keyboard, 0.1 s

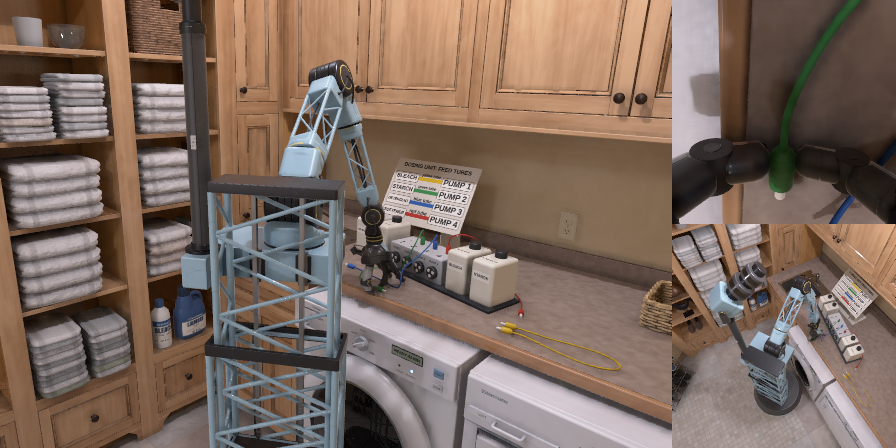R 167 705 1658, 10 99 -4, 63 -3 78, 14, tips 0 -21 157, 30 125 157, 0 17 160, -30 119 162. Base. Camera 1669, 1 27 96, 100 -2 0

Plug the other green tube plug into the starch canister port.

> f1 x14 thumb 0 4 -2 index 0 -1 1 middle 0 -6 -4 ring 0 -4 3
